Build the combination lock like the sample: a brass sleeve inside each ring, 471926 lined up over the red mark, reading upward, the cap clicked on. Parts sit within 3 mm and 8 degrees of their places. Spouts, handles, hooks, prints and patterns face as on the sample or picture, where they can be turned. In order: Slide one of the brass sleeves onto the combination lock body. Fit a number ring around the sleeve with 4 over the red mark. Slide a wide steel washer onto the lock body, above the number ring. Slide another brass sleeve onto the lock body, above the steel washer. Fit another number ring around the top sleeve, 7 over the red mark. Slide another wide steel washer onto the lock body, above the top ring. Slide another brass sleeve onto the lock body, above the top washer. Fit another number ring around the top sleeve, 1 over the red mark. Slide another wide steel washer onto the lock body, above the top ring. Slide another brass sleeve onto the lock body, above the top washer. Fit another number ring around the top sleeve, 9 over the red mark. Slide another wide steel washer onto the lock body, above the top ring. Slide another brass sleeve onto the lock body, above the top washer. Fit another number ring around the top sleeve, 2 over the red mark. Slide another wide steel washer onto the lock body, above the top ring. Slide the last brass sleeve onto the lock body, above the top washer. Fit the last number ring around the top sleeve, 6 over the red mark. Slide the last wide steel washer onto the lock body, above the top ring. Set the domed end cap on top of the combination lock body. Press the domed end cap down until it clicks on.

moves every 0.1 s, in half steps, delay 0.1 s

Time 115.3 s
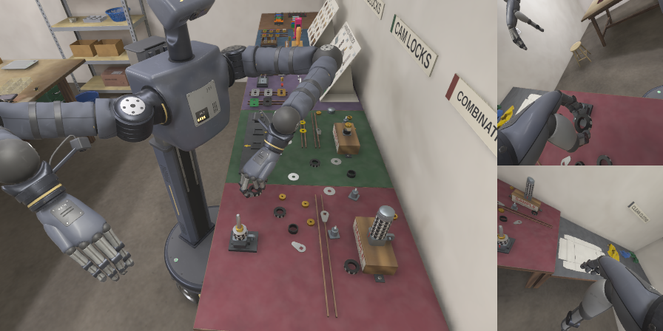C541 R427622327500600500585500447096t515488623i521606624m504606625r487607622l472604602e345585388 L499655396500600500577500563031t515475624i524429625m507428625r490457556l478458551e561595476

L461460425e455490431
L466470439498502501500
L474478453
L485486469
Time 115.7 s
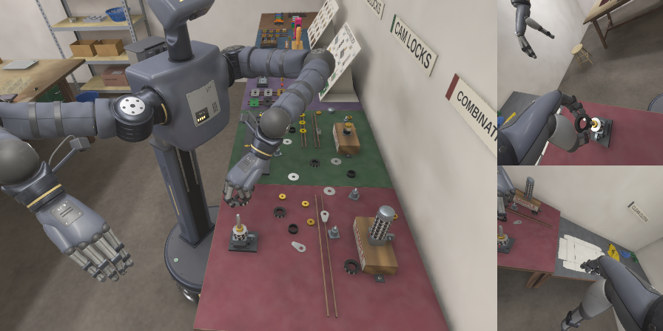C541 R427622327500600500585500447096t515488623i521606624m504606625r487607622l472604602e345585388 L490646380500600501579500562031t515475624i524429625m507428625r490457556l478458551e551593460

L493492483
L496496493
L497498499499502498500t502488497i499506499
hold
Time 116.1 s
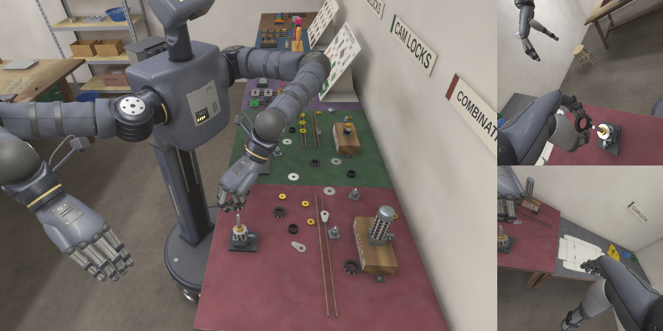C541 R427622327500600500585500447096t515488623i521606624m504606625r487607622l472604602e345585388 L488644375500600500579500561031t515475624i524429625m507428625r490457556l478458551e547593456

L502500499500500500500
hold
hold
hold
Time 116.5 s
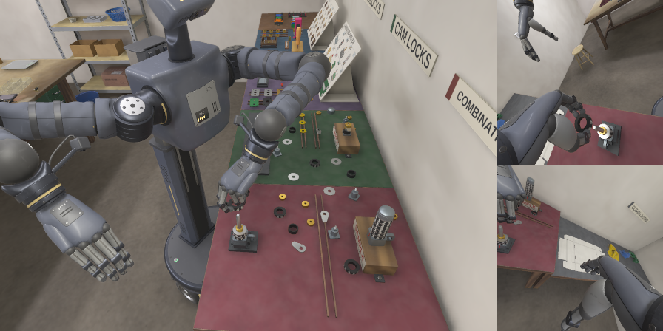C541 R427622327500600500585500447096t515488623i521606624m504606625r487607622l472604602e345585388 L488644375500600500579500561031t516475624i524429625m507428625r490457556l478458551e547593456

L501514502
L502532504
L502540504
L501540502e502516499
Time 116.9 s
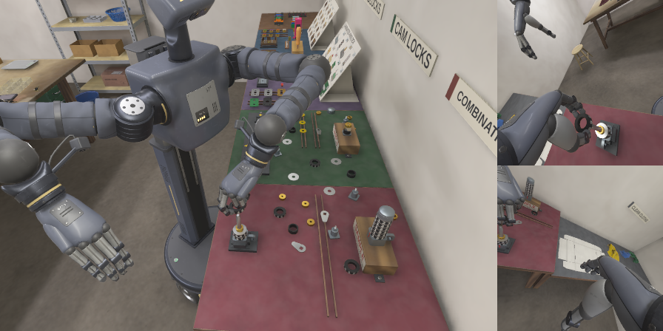C541 R427622327500600500585500447096t515488623i521606624m504606625r487607622l472604602e345585388 L488648375500600500579500561031t516475624i524429625m507428625r490457556l478458551e548595456

L500538500e501516497
L498538501500502500500e502520499
L498542501e499518498
Re500504500 L501550502
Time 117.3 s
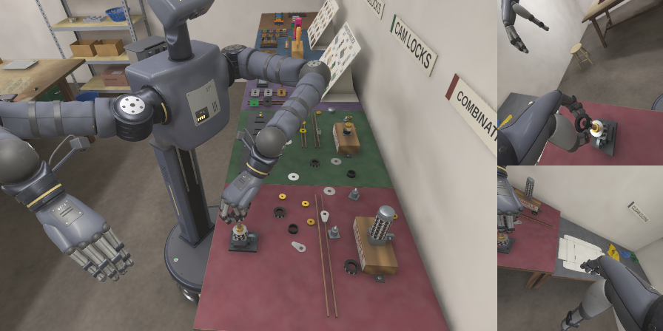C541 R427622327500600500585500447096t515488623i521606624m504606625r487607622l472604602e345584388 L488657375500600500580500560031t516475624i524429625m507428625r490457556l478458551e548599456

L502546499
L500538500
L499524503
L501512502
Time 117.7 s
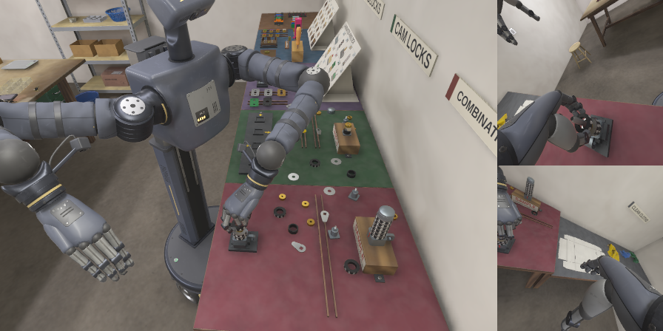C541 R428622327500600500585500447096t515488623i521606624m504606625r487607622l472604602e345585388 L488667375500600500580500560031t516475624i524429625m507428625r490457556l478458551e548604455

L500508500
L500508500
L500510500
L500510500t500488498
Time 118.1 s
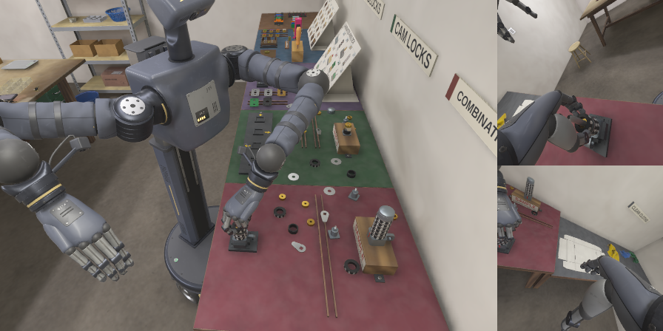C541 R427622327500600500585500447096t515488623i521606624m504606625r487607622l472604602e345585388 L488669375500600500580500560031t516475624i524429625m507428625r490457556l478458551e548605455

L500508500
L500506500
L500504500
hold
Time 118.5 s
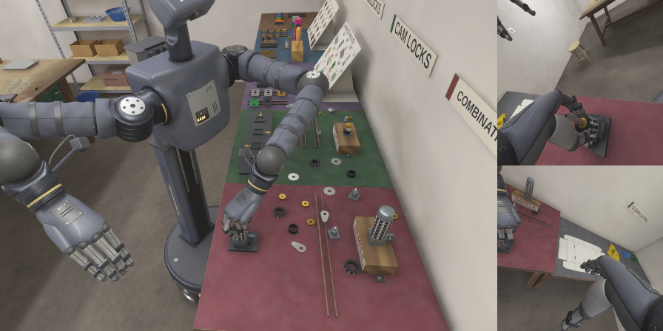C541 R427622327500600500585500447096t515488623i521606624m504606625r487607622l472604602e345585388 L488671375500600500580500560031t516475624i524429625m507428625r490457556l478458551e547606455

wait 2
L501498502t500494498i499503499m500504499
L501496502t500500499i500501500m500501500
L500492500t500501500i500498500m500498500
L500488500t500502500i500497500m500497500
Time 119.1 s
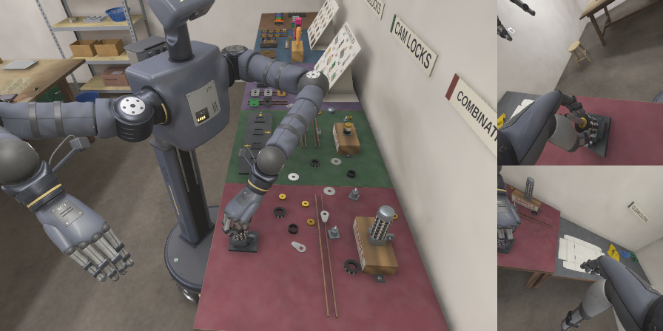C541 R427622327500600500585500447096t515488623i521606624m504606625r487607622l472604602e345585388 L488670375500600500580500560033t515476624i524429625m507428625r490457556l478458551e548606455

L500480500t500503500i500496500m500496500
L500470500t500508500i500494500m500493500r500501502l500501501
L501454502m500496500r500504503l501503503
L501442502r500501505l501502505
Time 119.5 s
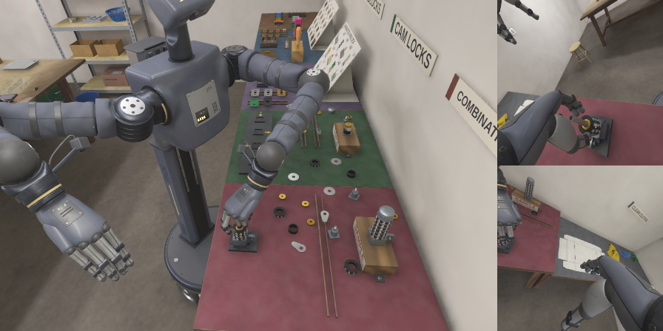C541 R427622327500600500585500447096t515488623i521606624m504606625r487607622l472604602e345585388 L488666375500600500580500560042t515481624i524424625m507423625r490457556l478459551e548604455

L500438500r500501504
L500442500r500499505l500500502e500468504
L500452500l500500502e496466502
L500466500r500500503e496476502
